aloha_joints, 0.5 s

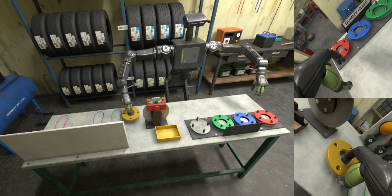R joints 57 89 -80 75 123 -37 -44, 420 -591 55, 0 1 -100, 98 20 0, 37, tips 15 21 124, 23 74 125, 6 72 125, -10 42 57, -22 41 51. L joints 37 84 -41 101 84 -50 2, 469 437 134, 0 -1 -100, -97 23 0, 60, tips 15 -9 124, 24 -84 126, 6 -84 125, -10 -40 66, -21 -39 60. Torso joints 412. Base. Camera 1281 -500 820, -79 5 -62, 11 99 -5
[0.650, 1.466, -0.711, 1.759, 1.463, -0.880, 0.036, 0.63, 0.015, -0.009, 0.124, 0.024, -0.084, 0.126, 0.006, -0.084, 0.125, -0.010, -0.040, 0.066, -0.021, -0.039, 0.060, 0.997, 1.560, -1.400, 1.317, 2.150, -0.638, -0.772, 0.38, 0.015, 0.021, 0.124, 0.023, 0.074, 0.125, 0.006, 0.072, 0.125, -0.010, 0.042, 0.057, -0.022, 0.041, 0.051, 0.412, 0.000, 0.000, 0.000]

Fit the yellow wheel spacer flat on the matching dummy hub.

[0.649, 1.467, -0.711, 1.758, 1.464, -0.879, 0.035, 0.63, 0.015, -0.009, 0.124, 0.024, -0.085, 0.126, 0.006, -0.085, 0.125, -0.010, -0.040, 0.066, -0.021, -0.039, 0.060, 1.119, 1.804, -1.258, 1.569, 2.038, -0.859, -0.598, 0.23, 0.017, 0.050, 0.115, 0.022, 0.057, 0.121, 0.006, 0.057, 0.120, -0.010, 0.042, 0.056, -0.022, 0.042, 0.051, 0.412, 0.000, 0.000, 0.000]
